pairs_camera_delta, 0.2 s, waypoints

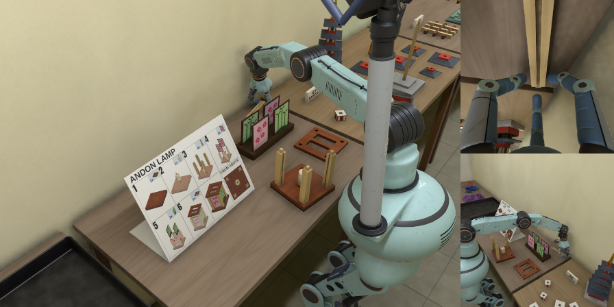R 146 -232 1979, 17 58 80, -52 -64 57, 40, tips 0 -28 146, 24 14 146, -24 14 146. Base. Camera 1104, -2 -77 -63

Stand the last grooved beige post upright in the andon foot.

position x=+0 y=+3 z=+2 rotation rx=+0.2 ry=-0.2 rz=-0.1 grip=+1 thumb thumb_x=+0 thumb_y=+0 thumb_z=+0 index index_x=+1 index_y=+0 index_z=+0 middle middle_x=-1 middle_y=+0 middle_z=+0
